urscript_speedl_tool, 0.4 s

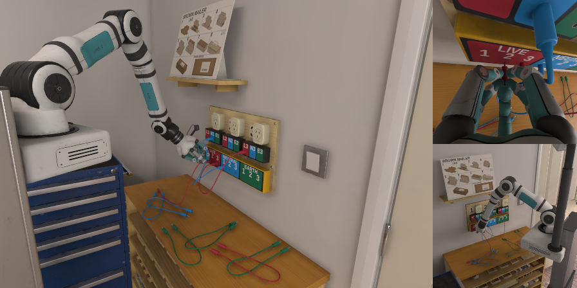R -51 394 1172, 70 69 19, -11 36 -93, 17, tips 0 -18 147, 17 -6 147, 4 9 144, 12 -17 94, -10 -1 144. Camera 593, 0 26 97, 100 -2 0

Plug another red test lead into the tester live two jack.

speedl(in_tool([0.006, -0.008, 0.006, 0.00, 0.00, 0.00]), a=5)
rq_move(252)
set_thumb([0.000, 0.000, 0.000])
set_index([0.000, 0.000, 0.000])
set_middle([0.000, 0.000, 0.000])
set_ring([0.000, 0.000, 0.000])
set_little([0.000, 0.000, 0.000])
